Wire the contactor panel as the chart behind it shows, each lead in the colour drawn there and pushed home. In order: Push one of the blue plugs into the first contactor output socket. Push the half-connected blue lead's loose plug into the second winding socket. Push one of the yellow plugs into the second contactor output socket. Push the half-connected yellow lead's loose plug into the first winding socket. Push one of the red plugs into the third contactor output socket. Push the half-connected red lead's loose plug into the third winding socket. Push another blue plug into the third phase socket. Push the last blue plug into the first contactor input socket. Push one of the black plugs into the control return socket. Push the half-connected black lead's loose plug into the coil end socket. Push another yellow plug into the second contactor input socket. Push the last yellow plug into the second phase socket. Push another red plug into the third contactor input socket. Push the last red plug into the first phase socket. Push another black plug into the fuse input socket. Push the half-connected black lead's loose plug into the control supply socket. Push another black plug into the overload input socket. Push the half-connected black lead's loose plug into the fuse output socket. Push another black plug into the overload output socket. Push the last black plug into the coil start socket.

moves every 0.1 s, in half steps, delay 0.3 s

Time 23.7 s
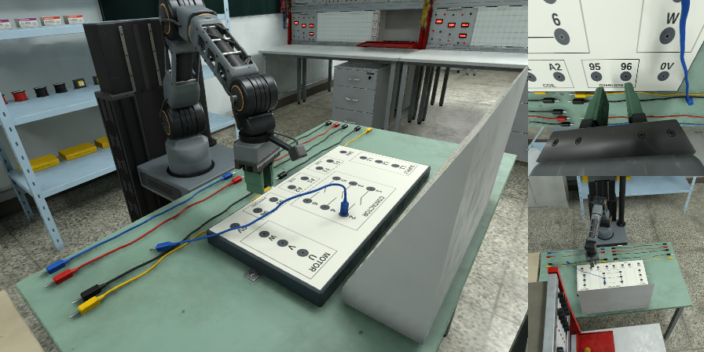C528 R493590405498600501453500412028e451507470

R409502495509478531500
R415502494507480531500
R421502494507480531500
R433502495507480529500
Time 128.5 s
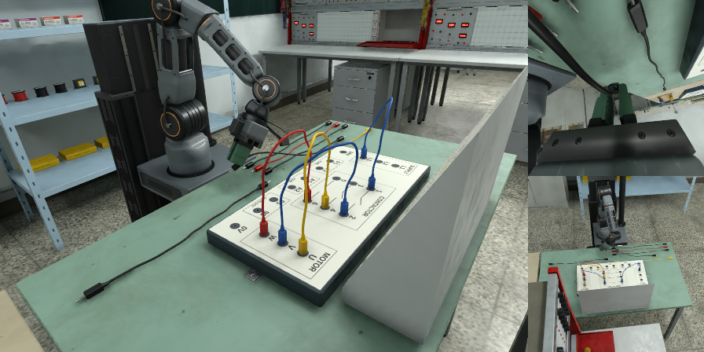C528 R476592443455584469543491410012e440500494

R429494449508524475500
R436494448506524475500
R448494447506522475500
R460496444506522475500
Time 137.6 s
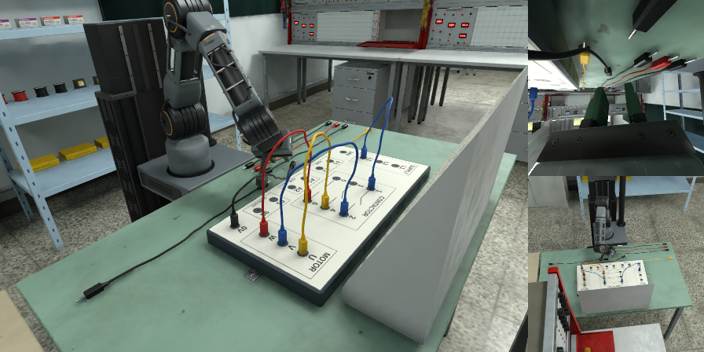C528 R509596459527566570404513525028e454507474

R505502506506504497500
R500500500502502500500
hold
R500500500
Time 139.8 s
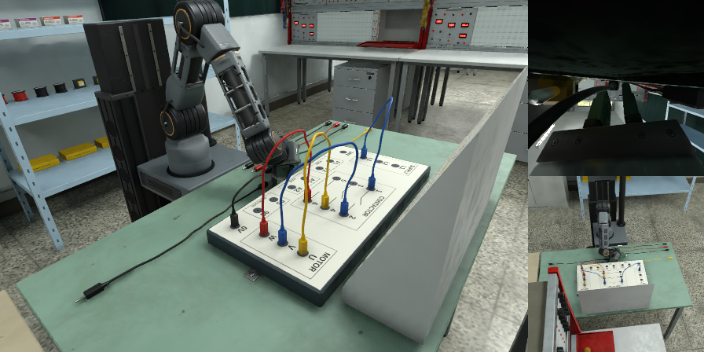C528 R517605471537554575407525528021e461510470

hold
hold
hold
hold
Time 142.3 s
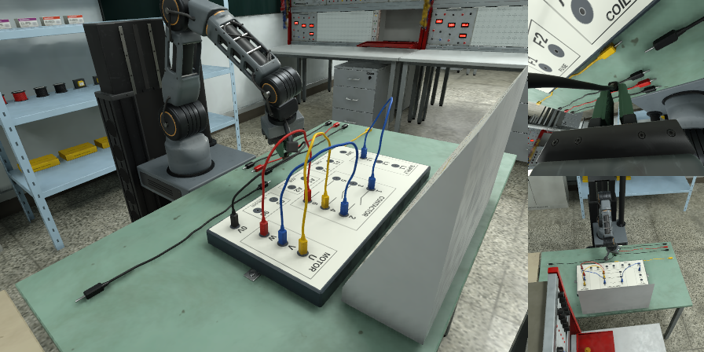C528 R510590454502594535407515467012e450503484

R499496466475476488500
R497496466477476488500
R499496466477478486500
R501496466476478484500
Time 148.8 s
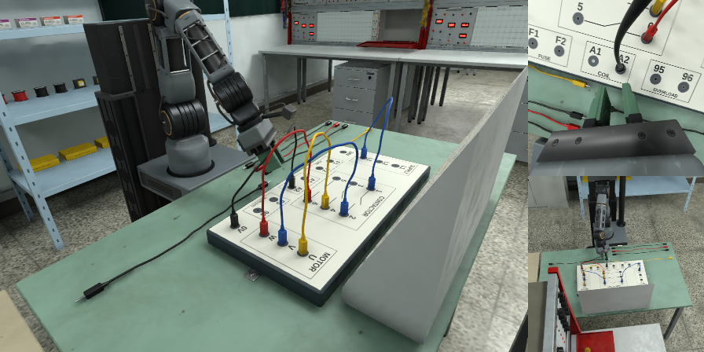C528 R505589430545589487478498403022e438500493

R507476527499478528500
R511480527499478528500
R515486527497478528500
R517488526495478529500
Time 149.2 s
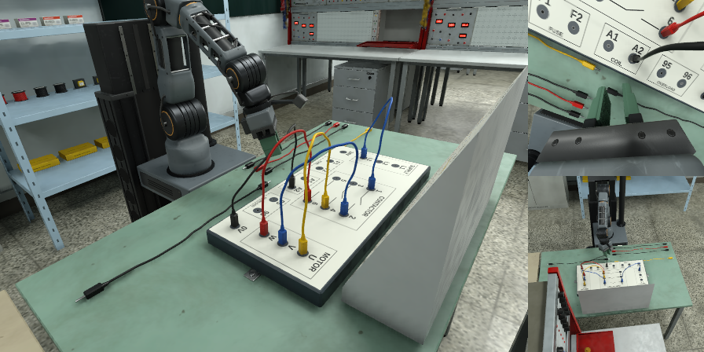C528 R504582437526596493495494400022e436500495

R517492526493478529500
R519498526493478527500
R519506528493478527500
R519510528491478527500
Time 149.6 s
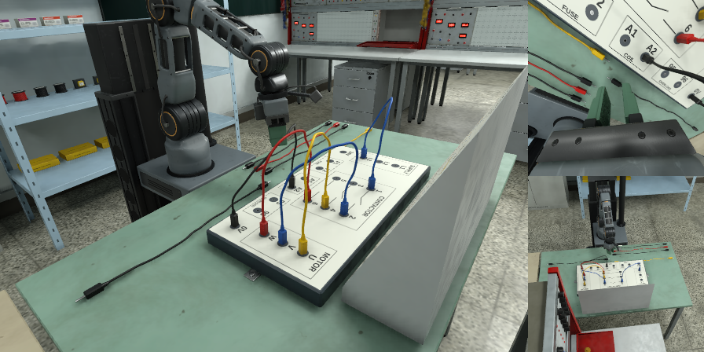C528 R508579443506600493514492401022e439500494

R519514526488478525500
R517518524488480525500
R517520524486480525500
R519522524484480524500
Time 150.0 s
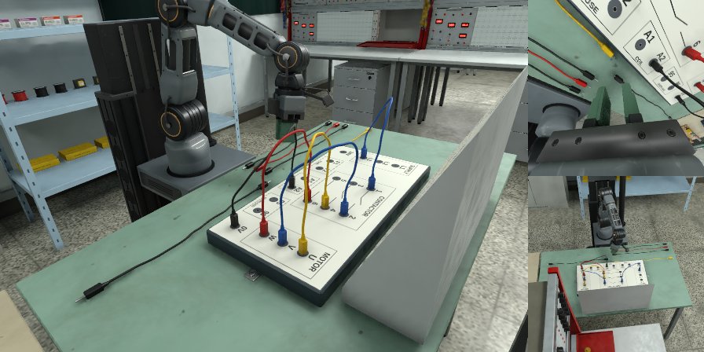C528 R512581449487598484532489406022e446501492

R518522522484480522500
R516522518484480522500
R514524519482480522500
R514524517480480522500
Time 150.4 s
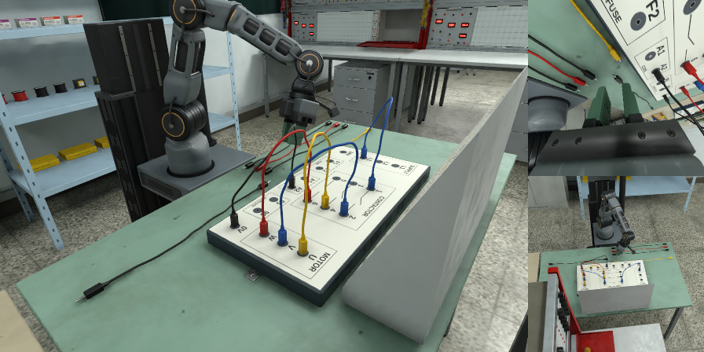C528 R516585454472591470548487414022e455503491

R514522515480482520500
R513522513480482518500
R509520509480482516500
R509518507481484514500
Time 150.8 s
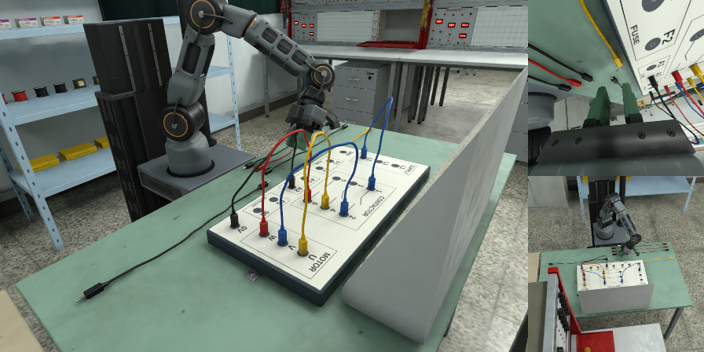C528 R519590458463580453563485424022e464506493

R506514503485488512500
R504510502489490507500
R500506500492494503500
hold
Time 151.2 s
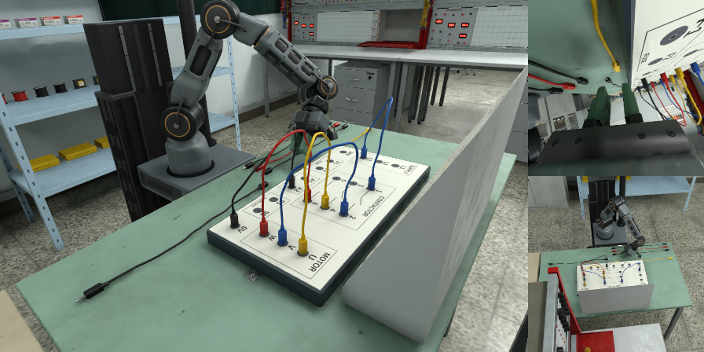C528 R521595460461567437574482435022e472510495

R500500500
hold
hold
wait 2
R495506492504500498491
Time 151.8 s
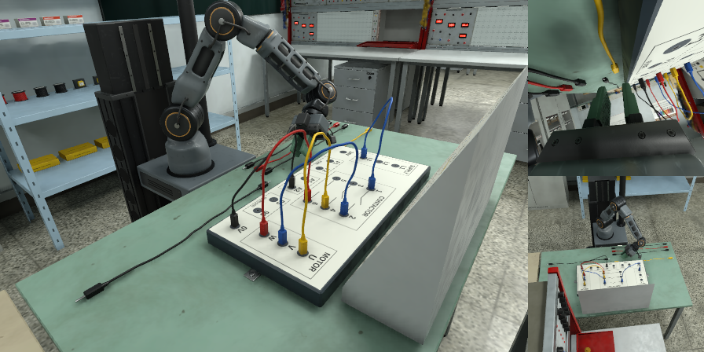C528 R521596461462563433577481439022e474511496

R488512485509500493500
R481518476515500488500
R479524470517500486500
R485530475513500489500
R494530484507500493500
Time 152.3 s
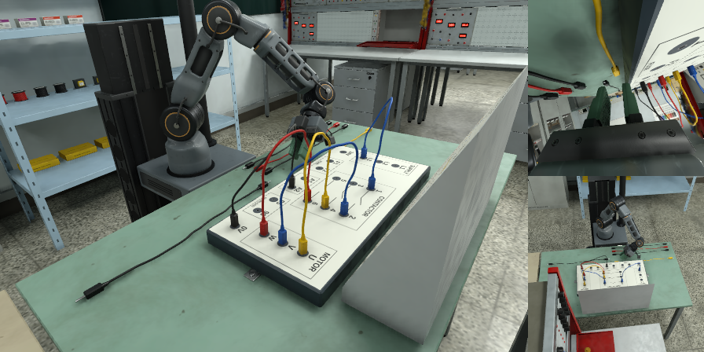C528 R520597459464567435576481438022e472510495

R501526492
R502522498502500502500
R495514507505500506500
R485506514509500509500
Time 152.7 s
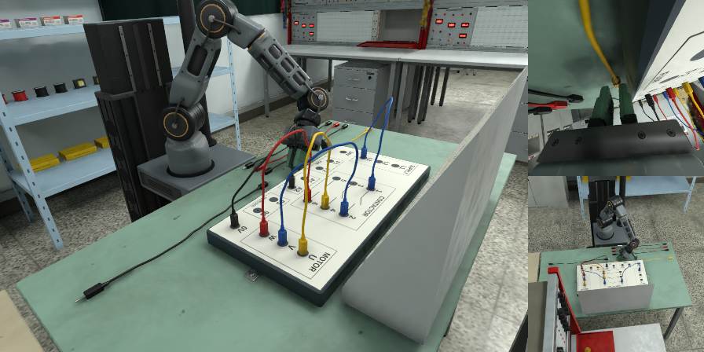C528 R517604453469575442575481436013e470509492

R482496516511500511500
R483488514507500511509
R493480511495500509500
R503474510482502506500
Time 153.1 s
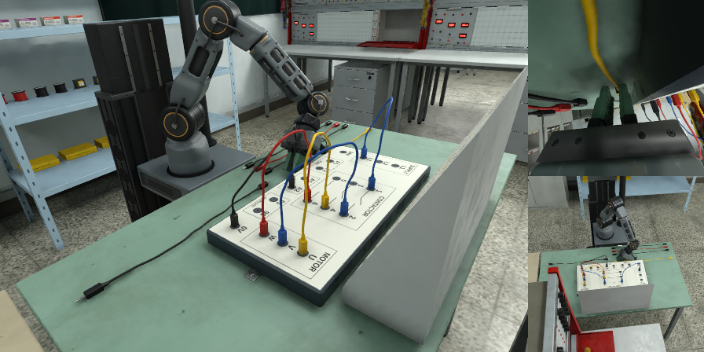C528 R515606455465576445575488436013e471510492

R507476511472504505500
R509480513468504505500
R511484511470504505500
R507488509476504502500
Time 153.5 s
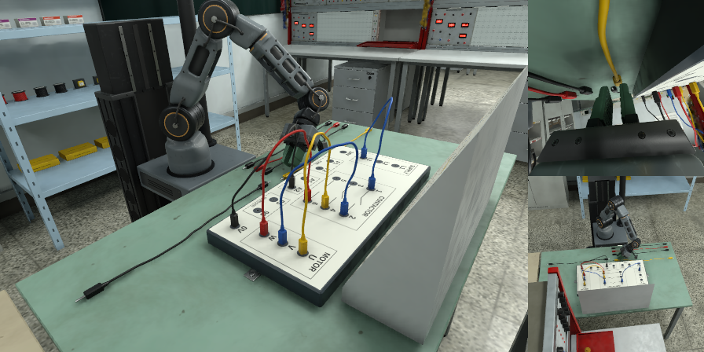C528 R514602458461572443576489435015e471509493

R505494506486502501500
R502496502494500501500
hold
hold
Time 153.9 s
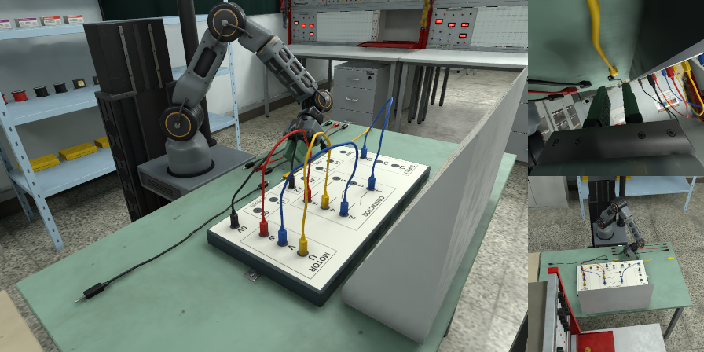C528 R516599460457556429574477437022e475512497

hold
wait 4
R491502493500502500500
R482504482
R477510472498504500500
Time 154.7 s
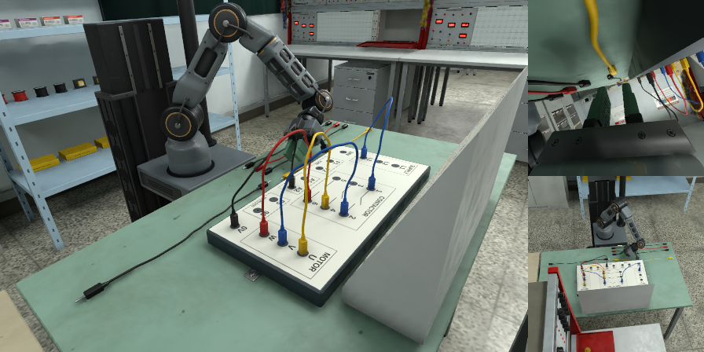C528 R516598460457555428574476437022e476512497

R475514470498504500500
R486520479
R497522490
R504522496
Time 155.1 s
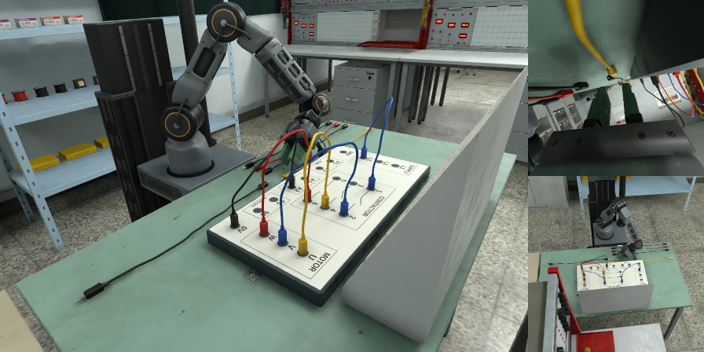C528 R512600456455554429573476436022e475512495

R504516498
hold
R500502500
R500500500502502500478
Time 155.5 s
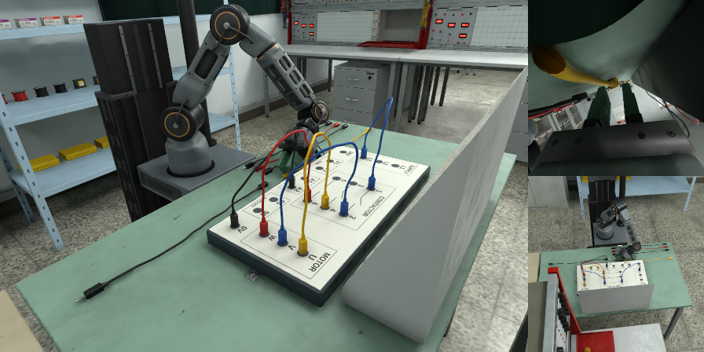C528 R511604454455554429572476436022e478513494

hold
R500500500500500500500
hold
hold
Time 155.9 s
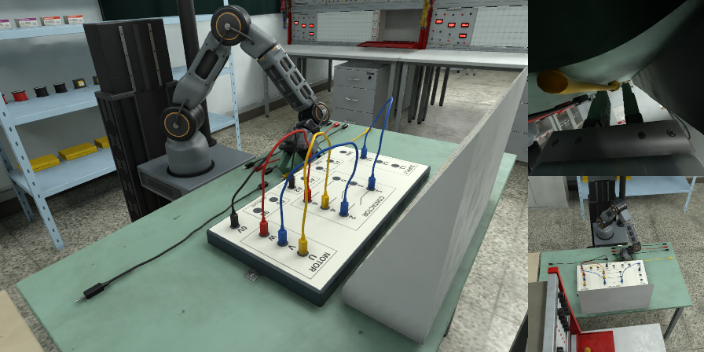C528 R512605454454555430572476435022e478514494

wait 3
R498492500
R496484502
R494474505504504498500
R496468504510508497500
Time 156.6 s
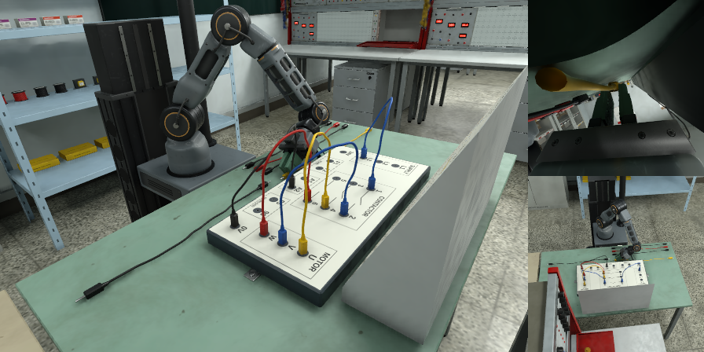C528 R512605454455555430572476435012e478514494

R498470502513512493500
R502474500515514488500
R508478497515518486500
R510480497517522484500
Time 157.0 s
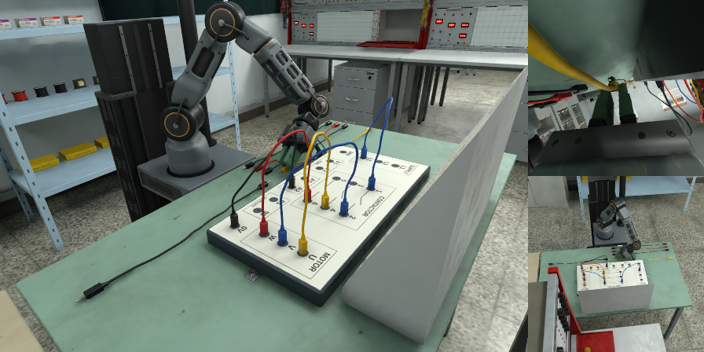C528 R511600454453558433570478432012e474511494

R512482495516522482500
R513486493516522480500
R519488490516524480500
R521488488514524480500
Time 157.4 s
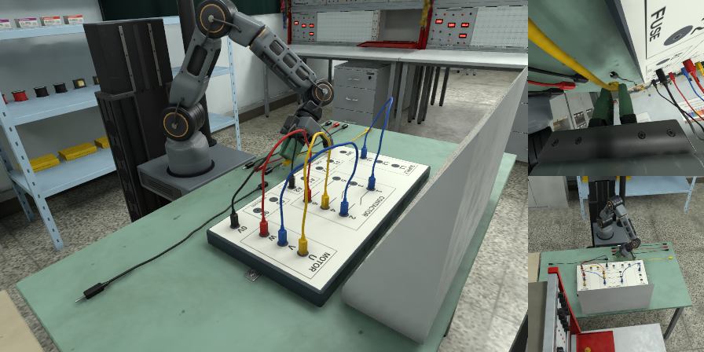C528 R512595454452570447558480421012e469509492

R521490488512522479500
R521490488512522477500
R523490486510524477500
R524492483510524477500
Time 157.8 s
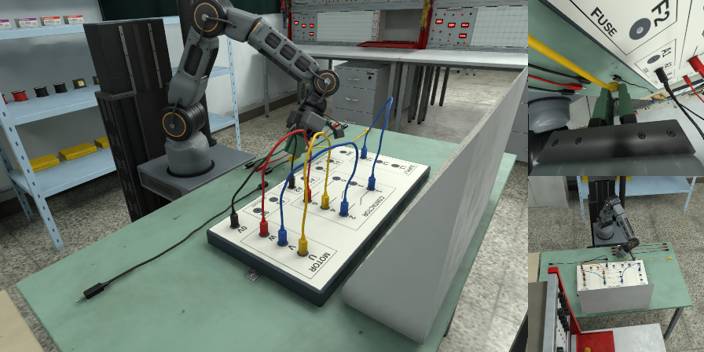C528 R516592452455582465539483410012e467508489

R526494483508524477500
R526494483508524475500
R528496483506524475500
R528494483504524476500
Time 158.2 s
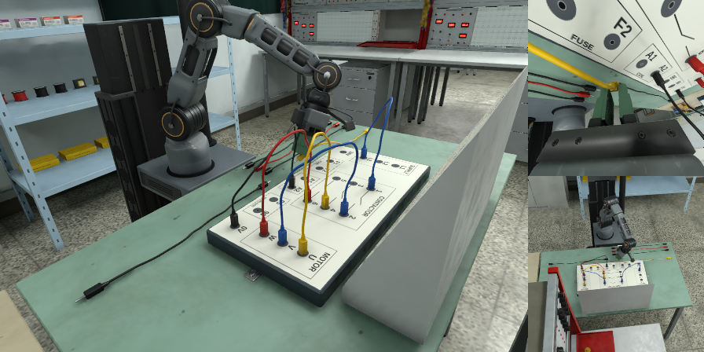C528 R521590449466592479520485403012e466508486

R528496483503524474500
R528496481501524474500
R528496479499524474500
R528498479497524474500
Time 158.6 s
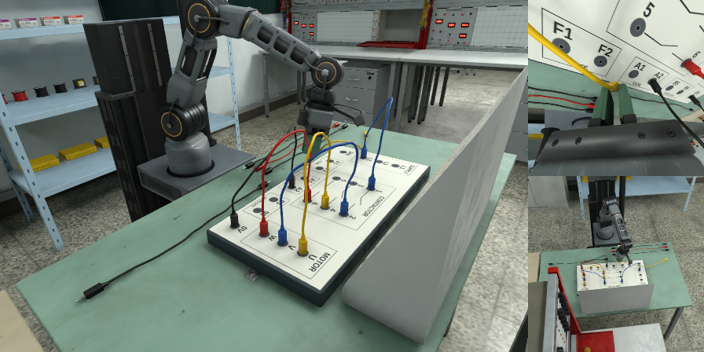C528 R527588445480597489499488401012e465508484

R528498481497524474500
R528498481497524474500
R526498479495524474500
R524498479493524475500
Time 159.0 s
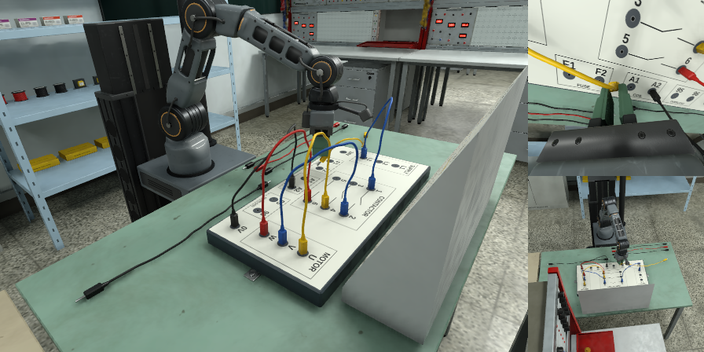C528 R534588441498600491478490403012e464508482

R524500481491526475500
R524500481490526477500
R524500481490524477500
R520500484490524477500
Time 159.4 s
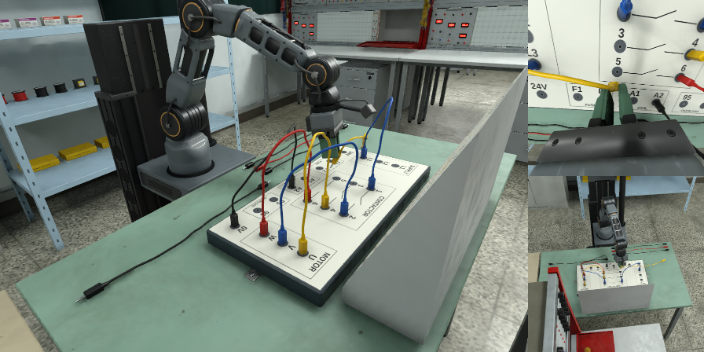C528 R540587436515598486459494409012e463507482

R517502484488524479500
R517502484488524479500
R515504486488522481500
R511504489488520485500
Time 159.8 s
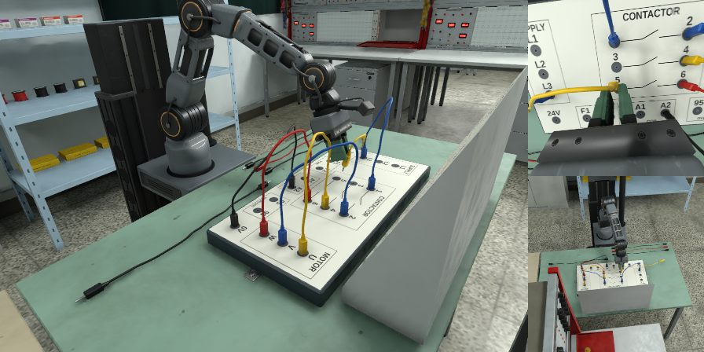C528 R544588433527593476443496418012e462507482

R507506493491516489500
R506508495495510490500
R502504498497506494500
R500502498
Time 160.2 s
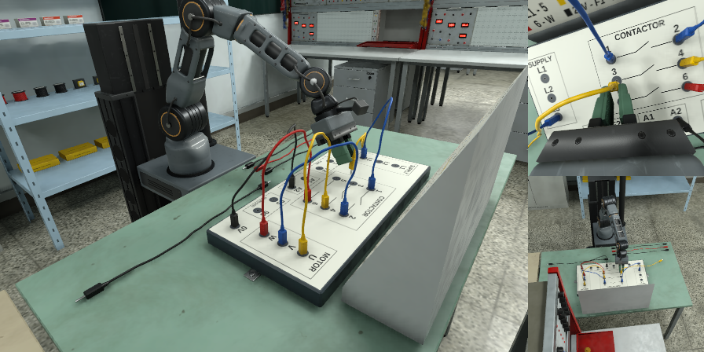C528 R548588429535585461427498431012e463507483

R500500500
hold
hold
hold
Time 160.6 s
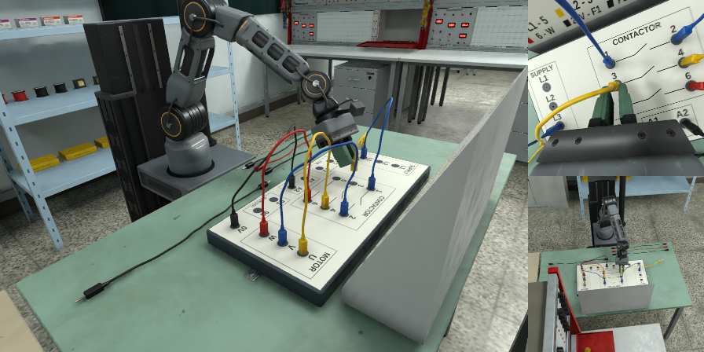C528 R549589429537582457424500435012e463507483

hold
R500510500
R500520500
R500522500
R500516500
R500514500
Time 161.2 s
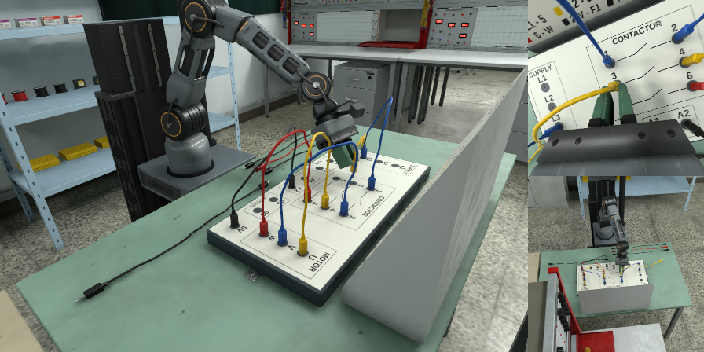C528 R549591429537582457424500435012e464507483

R500512500
R498508500
hold
hold
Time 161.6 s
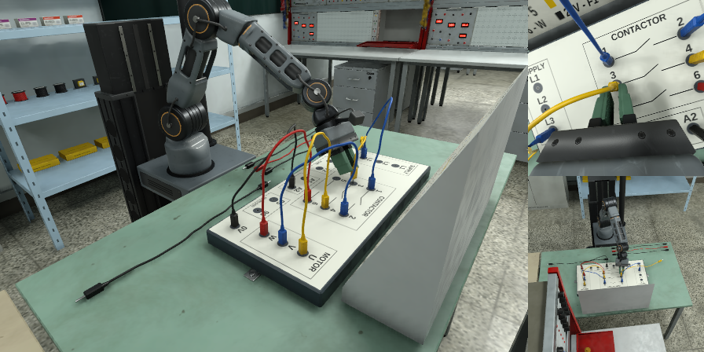C528 R549595429537582456424500435012e465508482

R498518500
R498532500
R498536500
R498538500
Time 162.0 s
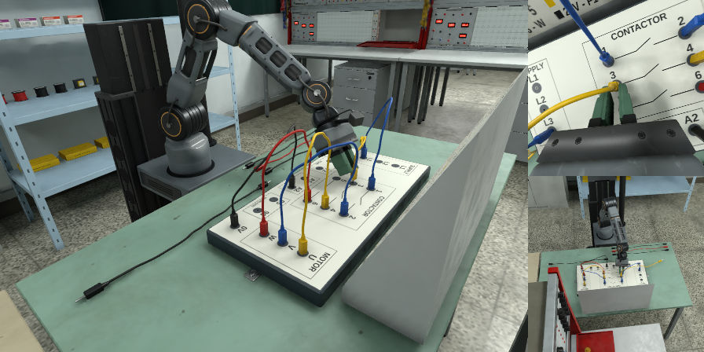C528 R549595429537582456424500435012e466508482

R498536500
hold
R498520500
R498504500
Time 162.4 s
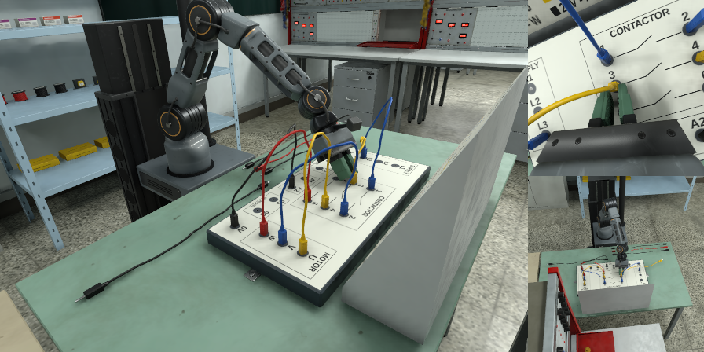C528 R549598429539580455424501435012e467509481

R498498500
R498496500
hold
hold
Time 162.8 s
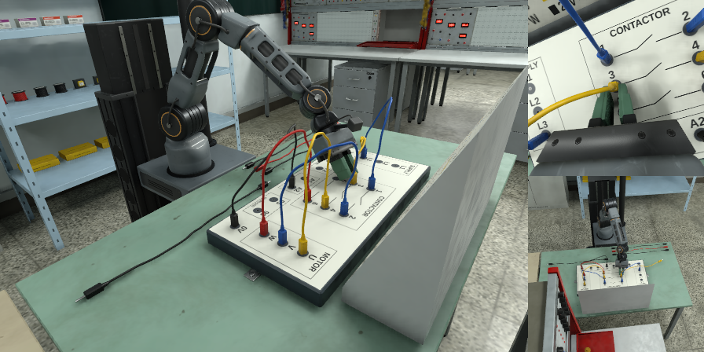C528 R549598429538582456424500435012e467509482

R500500500500500500500
hold
hold
hold
R500500500500500500510
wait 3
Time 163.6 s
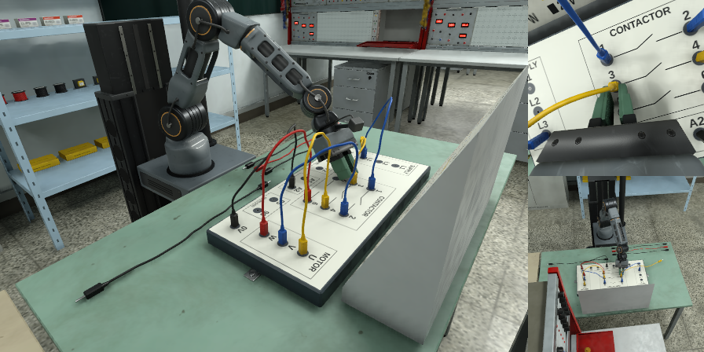C528 R549598429537582457424500435012e467509481

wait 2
R498496502
R495488507
R489480513502502502500
R486470520507504507500
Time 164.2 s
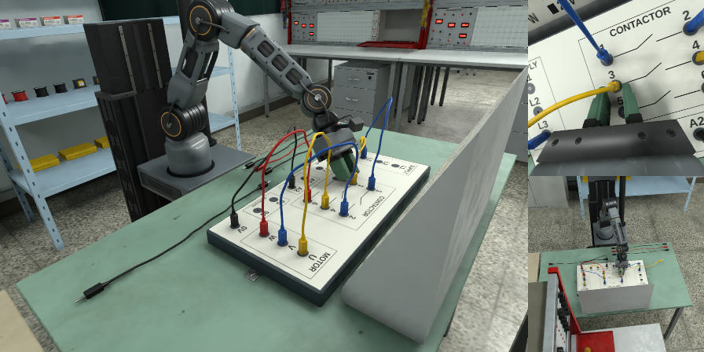C528 R549598429537582457424500435022e467509481

R485458530513508511500
R486448542518512514500
R489442553522514516506
R494440563526516517500
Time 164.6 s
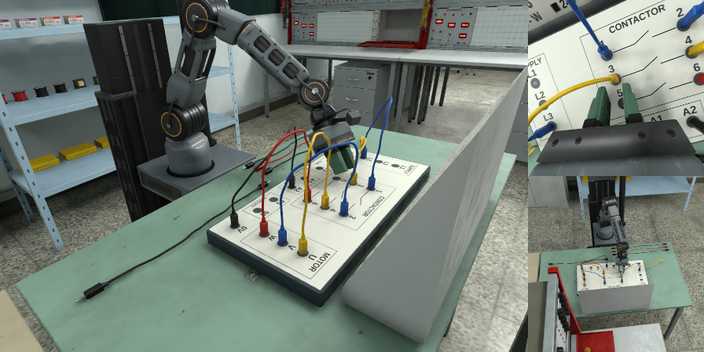C528 R547594431534584458423500436022e464507483

R495442571528518517500
R498450577528518517500
R502460584530518517500
R505474590530518515500
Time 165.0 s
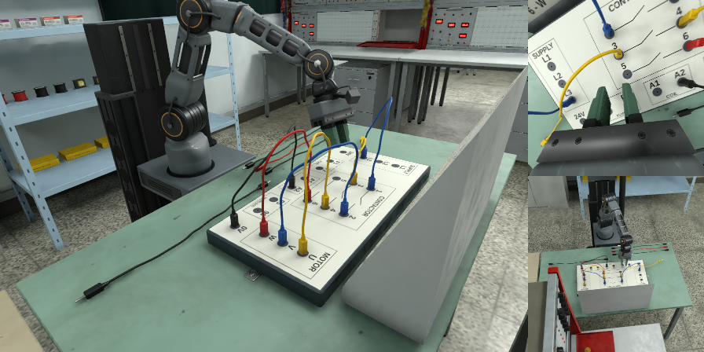C528 R544581443521593469417500444022e460505488

R505486594530518515500
R508498596531518513500
R510512596531518513500
R509522594531518511500
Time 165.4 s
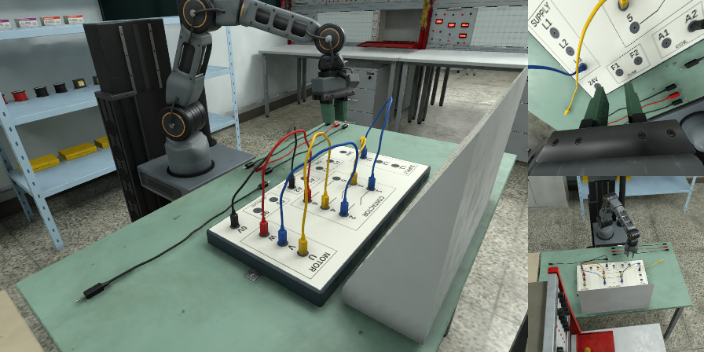C528 R544572459507599486411500455028e461505490

R509530594533518511500
R509538590533518509500
R511542585533520509500
R512544579533520507500
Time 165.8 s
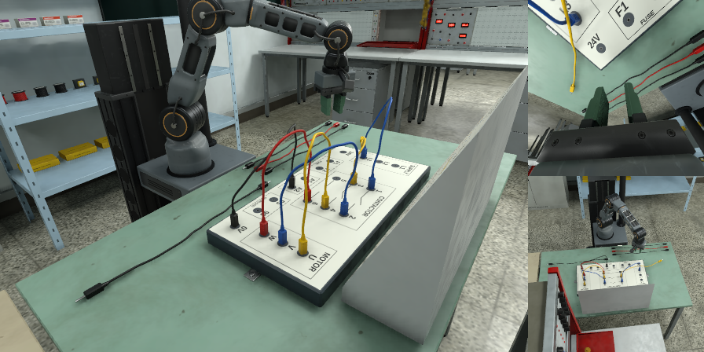C528 R546573482497599512405500468028e466507492

R511546569533518505500
R508544559531516505500
R507538548526514503500
R505528534520512502500
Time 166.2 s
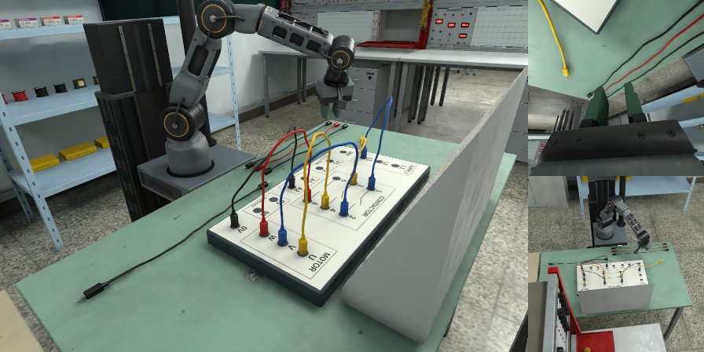C528 R548582501494593536402500482028e471509493

R504518520514510501500
hold
R500502500502502500500
hold
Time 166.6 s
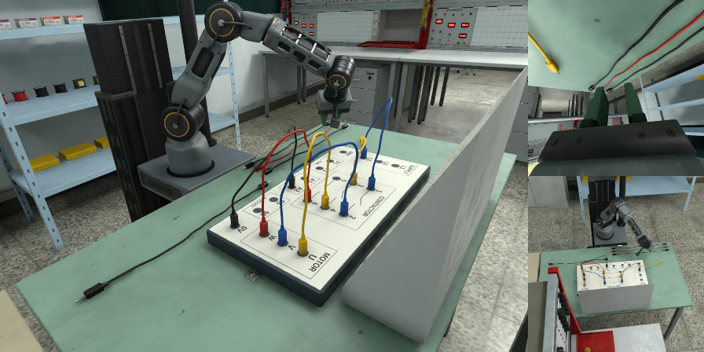C528 R550590512496584555400500492028e475512493

hold
hold
hold
hold
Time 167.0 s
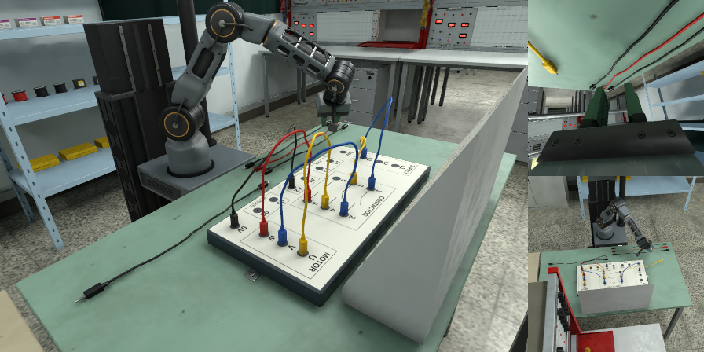C528 R550591513497582557400500495028e475512493

R518506496506506499500
R535510490512512499500
R547514485514516501500
R555516484516520500500
R560518482520522498500
R562518480520524496500
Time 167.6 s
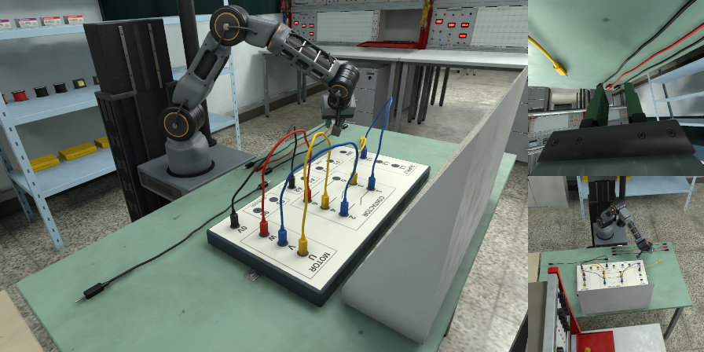C528 R555592512501578562400500501028e478514492

R558518480518524496500
R553518483516520496500
R541514486514516495500
R527510491512514495500
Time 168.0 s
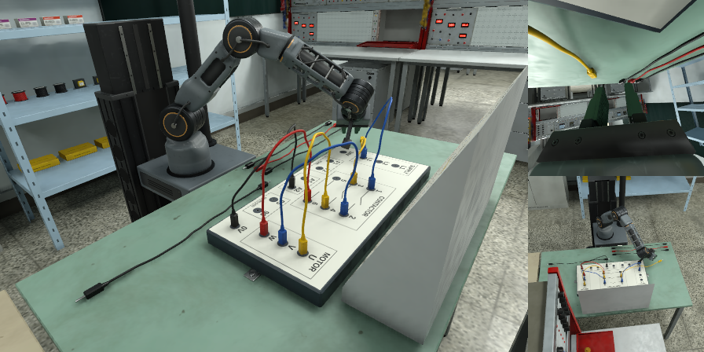C528 R568596508513569571402500518028e487521487

R514504497
hold
hold
R500500500
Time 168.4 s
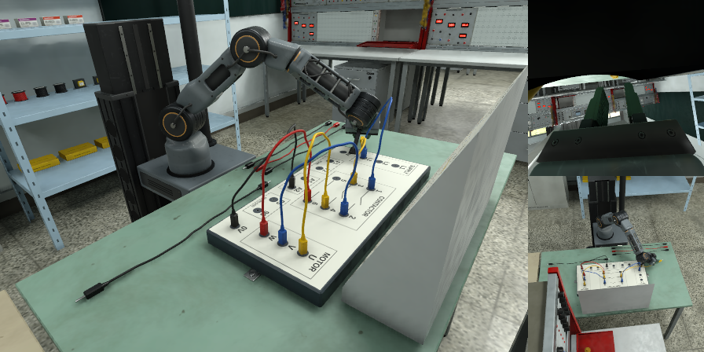C528 R576599505523561576404500529028e491527484

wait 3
R503502514
R507504527500502500500
R512508539
R514512541
